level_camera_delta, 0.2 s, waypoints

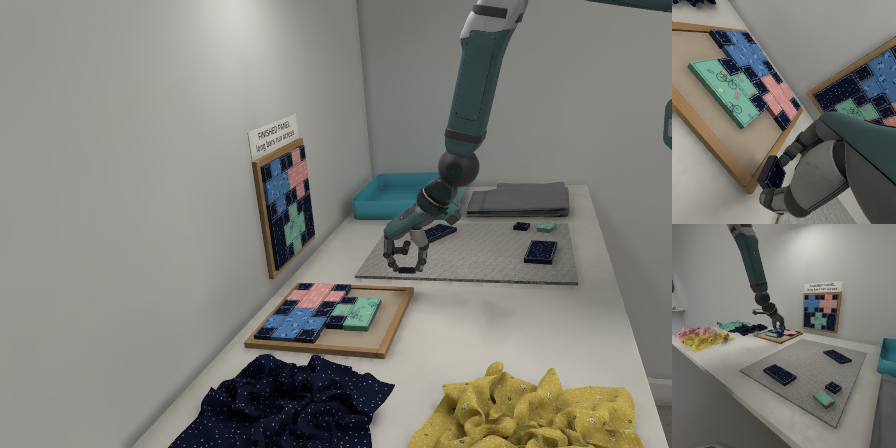R 98 454 1093, 4 99 15, -97 0 24, 19, tips 15 22 125, 15 69 126, 6 43 72. Base. Camera 518, -3 30 95, 99 10 0

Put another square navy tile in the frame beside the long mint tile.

R481499448489505503497t500502500i500498500m500500500 B500500500
